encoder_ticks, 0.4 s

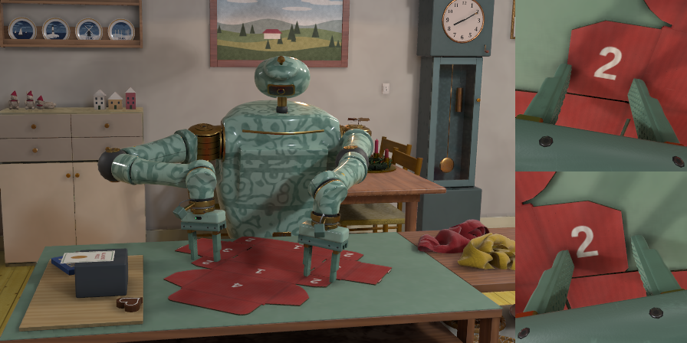R joints 88 62 -81 120 114 -103 123, 451 -254 15, 5 5 -100, -56 -83 -7, 57. L joints 100 -13 -98 21 132 -103 30, 636 7 17, -4 -6 -100, -59 -80 7, 56. Torso joints 224. Base. Camera 2117 -384 545, -97 16 -18, 16 99 1
3051,2752,1125,3411,3340,876,3453,57,3190,1900,931,2287,3550,874,2385,56,224,0,0,2048

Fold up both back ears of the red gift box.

3046,2753,1130,3412,3334,892,3448,56,3178,1849,925,2191,3588,848,2332,55,221,0,0,2048
